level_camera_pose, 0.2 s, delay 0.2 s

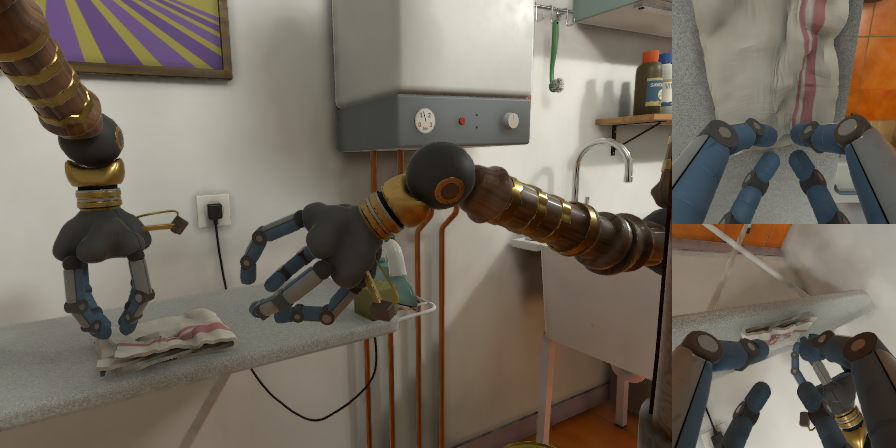R -101 183 570, -80 56 20, -58 -81 -5, 50, tips 0 -35 179, 35 0 179, 0 35 179, -35 0 178. L -356 240 630, 0 100 -1, 95 -1 -33, 24, tips 0 23 178, 21 -2 179, -1 -21 178, -21 0 179. Camera 1181, -1 15 99, 100 4 0
R475546392420556520442419495050t500500500i500500500m500500500r500500500 L411560407500600499595499467024t500500500i500500500m500500500r500500500

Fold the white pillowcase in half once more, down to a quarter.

Rt500500499i499500500m500499500 L419561406501600499595499467032t500503500i505501500m501496501r495500500
